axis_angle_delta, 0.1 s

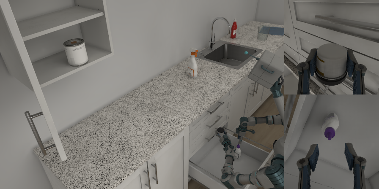R 576 -339 225, 4 3 -100, -55 84 0, 50. L 685 -174 385, 78 -63 0, 63 78 -1, 50. Base. Camera -43 1303 1842, 63 -55 -55, -70 -71 -9

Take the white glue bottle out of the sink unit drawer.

right position: 0.1 -0.2 -1.7; rotation: 0.88 -0.47 0.00 0.7
left position: 0.0 0.0 0.0; gripper: 4.5
base: 0.0 0.0 0.0
